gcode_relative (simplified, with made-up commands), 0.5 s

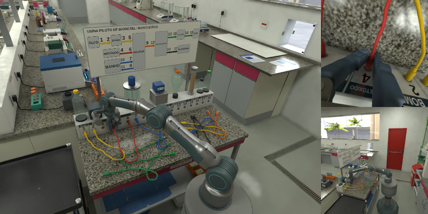R 659 439 53, 8 0 -100, -13 99 -1, 16. Base. Camera -462 527 962, 78 -30 -55, -34 -94 4

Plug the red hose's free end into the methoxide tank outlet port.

G91 G1 X2.2 Y0.2 Z-0.4 A0.0 B0.0 C0.0 S0.0
